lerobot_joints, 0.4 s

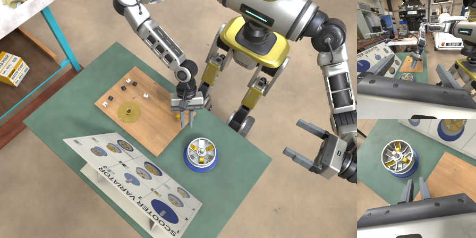R joints 97 30 -115 114 -122 48 60, 454 -22 76, 41 34 -85, 63 -78 -1, 17. L joints 29 44 13 90 -49 101 -70, 402 283 307, 1 -100 -7, -96 1 -30, 110. Torso joints 410. Base. Camera 794 141 1002, -34 -20 -92, -56 83 3
{"right_j1.pos": 97.4, "right_j2.pos": 29.9, "right_j3.pos": -114.6, "right_j4.pos": 113.7, "right_j5.pos": -121.9, "right_j6.pos": 47.8, "right_j7.pos": 60.2, "right_grip.pos": 15, "left_j1.pos": 29.3, "left_j2.pos": 43.9, "left_j3.pos": 12.6, "left_j4.pos": 90.1, "left_j5.pos": -48.8, "left_j6.pos": 101.2, "left_j7.pos": -69.7, "left_grip.pos": 100, "t1.pos": 410.1, "forward.pos": 0.0, "left.pos": 0.0, "turn_left.pos": 0.0}

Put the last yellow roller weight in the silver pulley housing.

{"right_j1.pos": 92.6, "right_j2.pos": 30.6, "right_j3.pos": -112.9, "right_j4.pos": 120.9, "right_j5.pos": -136.3, "right_j6.pos": 62.5, "right_j7.pos": 85.5, "right_grip.pos": 24, "left_j1.pos": 29.1, "left_j2.pos": 43.8, "left_j3.pos": 12.6, "left_j4.pos": 90.0, "left_j5.pos": -48.9, "left_j6.pos": 101.2, "left_j7.pos": -69.9, "left_grip.pos": 100, "t1.pos": 411.5, "forward.pos": 0.0, "left.pos": 0.0, "turn_left.pos": 0.0}
